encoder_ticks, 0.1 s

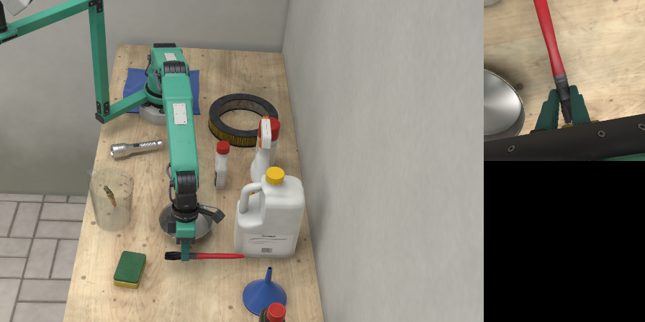R joints 37 60 49 60 95, 541 -415 61, 15 -12 -98, 72 -67 19, 17. Camera 1293 -1175 1362, -46 58 -67, 73 68 9
2475,2735,2606,2726,3133,17

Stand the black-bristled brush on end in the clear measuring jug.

2475,2727,2596,2746,3133,0
